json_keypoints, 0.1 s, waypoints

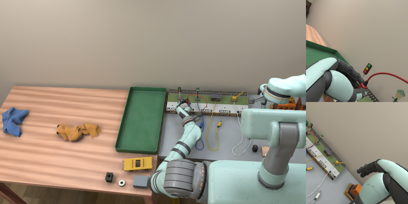R 403 -40 327, 0 0 -100, 100 0 0, 81, tips 13 -10 103, 18 89 104, 3 90 105. L 600 256 84, 94 -30 -18, -31 -95 -7, 7, tips 12 -29 104, 18 -48 104, 4 -48 105. Camera -347 192 1236, 62 16 -77, 11 -99 -11
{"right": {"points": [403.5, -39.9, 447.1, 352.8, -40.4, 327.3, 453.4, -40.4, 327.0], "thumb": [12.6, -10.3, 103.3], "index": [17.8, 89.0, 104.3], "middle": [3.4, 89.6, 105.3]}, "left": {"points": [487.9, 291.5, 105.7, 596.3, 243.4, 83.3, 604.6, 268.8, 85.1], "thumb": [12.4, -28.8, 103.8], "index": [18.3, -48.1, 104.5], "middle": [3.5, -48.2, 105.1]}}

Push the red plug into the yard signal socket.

{"right": {"points": [402.6, -39.8, 447.3, 352.1, -39.9, 327.4, 452.7, -39.8, 327.3]}, "left": {"points": [488.0, 287.5, 92.7, 599.1, 245.8, 72.0, 604.5, 265.1, 72.1], "thumb": [13.3, -44.9, 97.4], "index": [17.3, -38.9, 100.6], "middle": [4.0, -41.8, 102.1]}}
